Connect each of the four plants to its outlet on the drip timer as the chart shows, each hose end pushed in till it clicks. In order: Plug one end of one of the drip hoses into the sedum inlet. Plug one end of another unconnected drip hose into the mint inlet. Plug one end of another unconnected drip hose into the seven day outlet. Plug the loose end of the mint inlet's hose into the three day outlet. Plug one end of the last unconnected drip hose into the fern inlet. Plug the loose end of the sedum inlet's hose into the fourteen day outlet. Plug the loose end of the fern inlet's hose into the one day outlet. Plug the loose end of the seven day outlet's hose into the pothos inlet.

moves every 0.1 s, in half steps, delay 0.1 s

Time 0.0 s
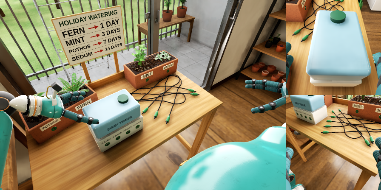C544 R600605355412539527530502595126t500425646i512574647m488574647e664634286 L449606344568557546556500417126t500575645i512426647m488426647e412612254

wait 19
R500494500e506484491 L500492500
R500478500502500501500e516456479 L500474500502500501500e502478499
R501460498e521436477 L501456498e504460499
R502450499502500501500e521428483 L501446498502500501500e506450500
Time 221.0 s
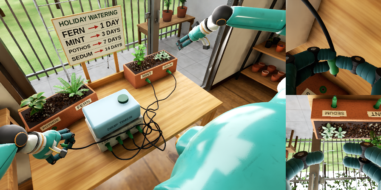C544 R549594438457574552423500436026t500478630i512521631m488521631e645556383 L429636320514591539457541419003t500512629i512496630m488488633e425577223

hold
hold
hold
hold
hold
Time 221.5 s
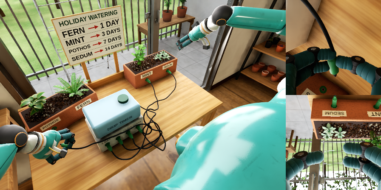C544 R549594438457574552423500436026t500478630i512521631m488521631e645556383 L429636320514591539457541419003t500512629i512496630m488488633e425577223

hold
hold
hold
hold
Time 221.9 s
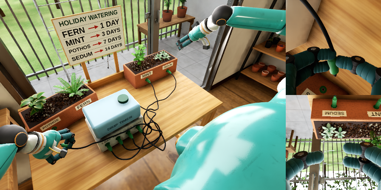C544 R549594438457574552423500436026t500478630i512521631m488521631e645556383 L429636320514591539457541419003t500511629i512496630m488488633e425577223

hold
hold
hold
L488506508497506500500
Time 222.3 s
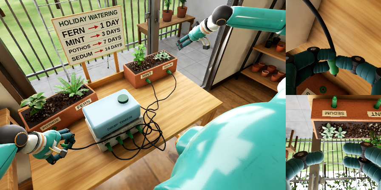C544 R549594438457574552423500436026t500478630i512521631m488521631e645556383 L429636320514591539457541419003t500512629i512495630m488488633e425577223

L474514517495510503500
L464520527493516505500
L458522533492520506500
L459524538493522508500t500488492
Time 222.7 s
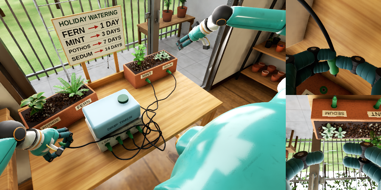C544 R549594438457574552423500436026t500478630i512521631m488521631e645556383 L424639323515593535451537421003t500511629i512495630m488488633e423581229

L460524540496522510500t500486491i500509494m500517490
L462522541498526514500t500487492i500508495m500516491
L465520544500528516500t500488493i500507496m500515492
L471518539501524514500t500489493
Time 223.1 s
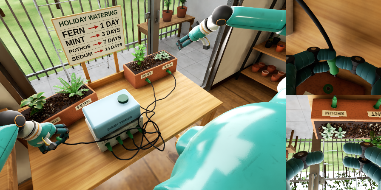C544 R549593438457574552423500436026t500478630i512521631m488521631e645556383 L415644332514595529435531431002t500511629i512496630m488488633e423588242

L478514531501518511500t500488492i500508495
L487506518501510508500t500486491i500509494m500517490
Lt500487492m500516491
Lt500489493i500507495m500515492
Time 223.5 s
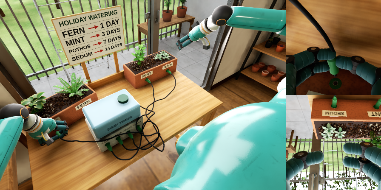C544 R549594438457574552423500436026t500478630i512521631m488521631e645556383 L411647338510596527423525441003t500511629i512495630m488488633e423590250

hold
hold
Lt500488492i500508495
Lt500489493i500507495
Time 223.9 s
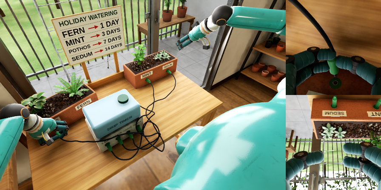C544 R549594438457574552423500436026t500478630i512521631m488521631e645556383 L411647338510596527423524441003t500511629i512495630m488488633e423590250

Lt500488493
Lt500489493
hold
hold
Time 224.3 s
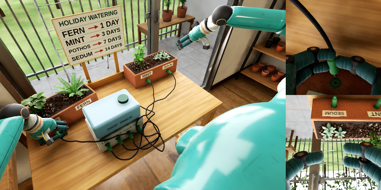C544 R549593438457574552423500436026t500478630i512521631m488521631e645556383 L411647338510596527423524441003t500511629i512495630m488488633e423590250

Li500507495
hold
hold
hold
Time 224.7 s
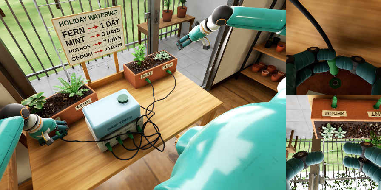C544 R549593438457574552423500436026t500478630i512521631m488521631e645556383 L411647338510596527423525441003t500511629i512495630m488488633e423590250

hold
hold
hold
hold
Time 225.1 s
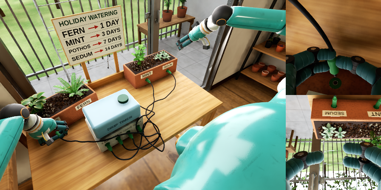C544 R549593438457574552423500436026t500478630i512521631m488521631e645556383 L411647338510596527423525441003t500511629i512495630m488488633e423590250

hold
hold
hold
hold
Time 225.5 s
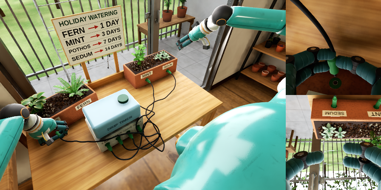C544 R549593438457574552423500436026t500478630i512521631m488521631e645556383 L411647338510596527423525441003t500511629i512495630m488488633e423590250

hold
hold
hold
hold
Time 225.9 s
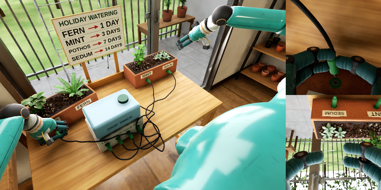C544 R549594438457574552423500436026t500478630i512521631m488521631e645556383 L411647338510596527423525441003t500511629i512495630m488488633e423590250

hold
hold
Lt500488492i500508495
Lt500489493i500507495
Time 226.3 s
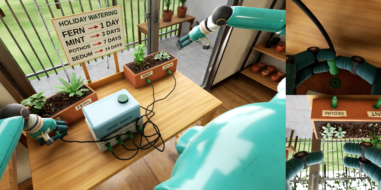C544 R549593438457574552423500436026t500478630i512521631m488521631e645556383 L411647338510596527423525441003t500511629i512495630m488488633e423590250

hold
hold
Lt500488492i500508495
Lt500489493i500507495
Lt500488493i500508495
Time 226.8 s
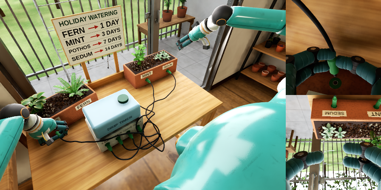C544 R549594438457574552423500436026t500478630i512521631m488521631e645556383 L411647338510596527423525441003t500511629i512495630m488488633e423590250

hold
hold
hold
hold
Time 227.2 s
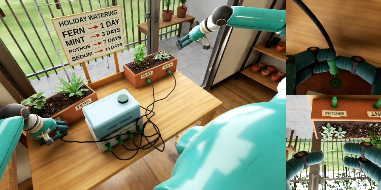C544 R549594438457574552423500436026t500478630i512521631m488521631e645556383 L411647338510596527423525441003t500511629i512495630m488488633e423590250

Li500507495
Li500508495
Li500507495
hold
L493496505500498497500
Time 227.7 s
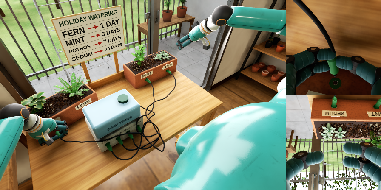C544 R549593438457574552423500436026t500478630i512521631m488521631e645556383 L411647338510596527423525441003t500511629i512495630m488488633e423590250

L488492511500496497500
L488496514
L491506513
L491508511
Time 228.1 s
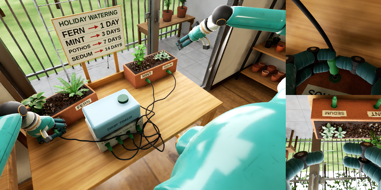C544 R549593438457574552423500436026t500478630i512521631m488521631e645556383 L409646340511596527425525439003t500511629i512495630m488488633e423590252

L491502511
L493500508i500508495
Lt500487492i500509494m500517491
Lt500485490i500511493m500518489
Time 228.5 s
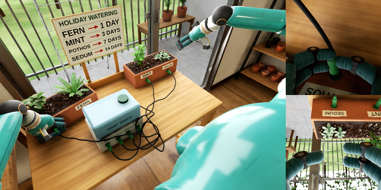C544 R549593438457574552423500436026t500478630i512521631m488521631e645556383 L407646342510596527425525439003t500511629i512495630m488488633e423590255

hold
hold
L488502511502504501500
L476500521503512503500
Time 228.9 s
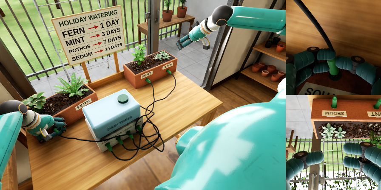C544 R549593438457574552423500436026t500478630i512521631m488521631e645556383 L407646342510596527424525440002t500511629i512495630m488489632e423591255

L476500521
L481498518502504501500
L493498508
L505498497
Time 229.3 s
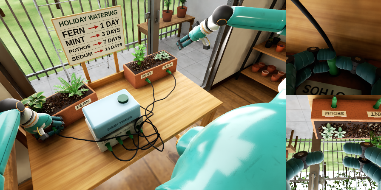C544 R549593438457574552423500436026t500478630i512521631m488521631e645556383 L404647344511596527421525444002t500511629i512495630m488489632e424591258

L510500495
hold
hold
L504500498m500517490
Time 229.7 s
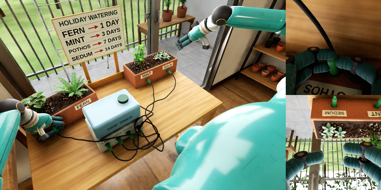C544 R549594438457574552423500436026t500478630i512521631m488521631e645556383 L405646344510595528421525444002t500511629i512495630m488489632e423591257

L500500500500500500500t500489492i500506495m500514492
Lt500499497i500495498m500502496
Lt500509501i500486500m500492498
L498502499t500511503i500484501m500490499
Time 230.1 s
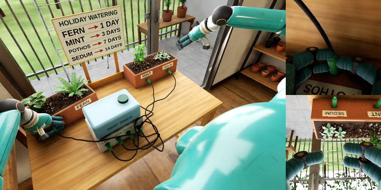C544 R549594438457574552423500436026t500478630i512521631m488521631e645556383 L404646344510595528421525444006t500513628i512492630m488488632e423591257

Lt500511503i500486501m500490499
Lt500506500i500493500m500495500
Lt500501499i500498500
Li500501500
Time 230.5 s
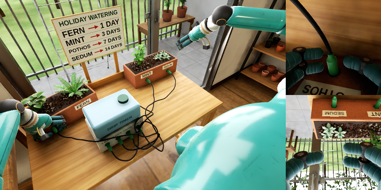C544 R549594438457574552423500436026t500478630i512521631m488521631e645556383 L404647344510595528421525444028t500523630i512478630m488478630e423591257

hold
L501496498
L505480494
L512460492
L524442500
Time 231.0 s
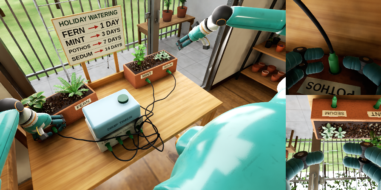C544 R549594438457574552423500436026t500478630i512521631m488521631e645556383 L405644343510595528421525444027t500522630i512479630m488478630e423590256

L536432510e493468502
L545424521
L550420525503502497500
L549420514515510489500
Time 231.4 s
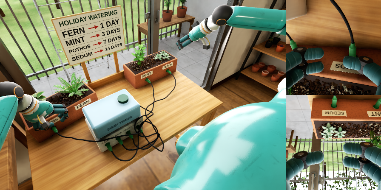C544 R549593438457574552423500436026t500478630i512521631m488521631e645556383 L413628346510595528421525444027t500522630i512479630m488478630e422584256

L541418499529516485500
L527424475541520496500
L517432459548522512500
L514444454539516534500
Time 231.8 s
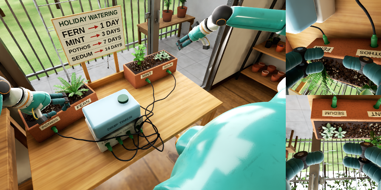C544 R549594438457574551423500436026t500478630i512521631m488521631e645556383 L421611344518586548416539462027t500522630i512479630m488478630e421580248

L514456457529508552500
L513468466518502561500
L512478474511498557500
L508488485507498535500
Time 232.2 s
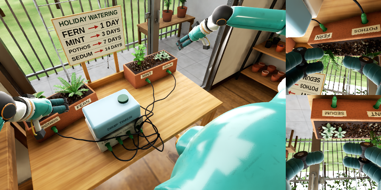C544 R549593438457574552423500436026t500478630i512521631m488521631e645556383 L423602336489577563404509472027t500522630i512479630m488478630e423571227

L503496497502498513500
hold
hold
hold
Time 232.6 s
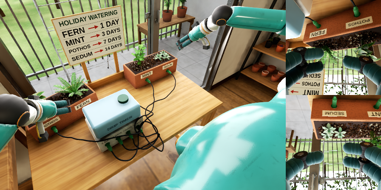C544 R549594438457574552423500436026t500478630i512521631m488521631e645556383 L424601335480574564404500471027t500522630i512479630m488478630e424567224

hold
hold
hold
hold
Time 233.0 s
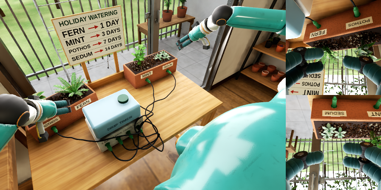C544 R549593438457574552423500436026t500478630i512521631m488521631e645556383 L424601335480574564404500471027t500522630i512479630m488478630e424567224

hold
hold
hold
hold
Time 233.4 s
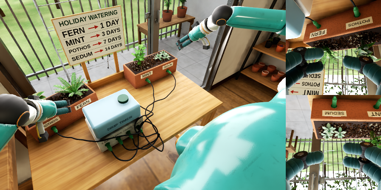C544 R549593438457574552423500436026t500478630i512521631m488521631e645556383 L424601335480574564404500471027t500522630i512479630m488478630e424567225

done
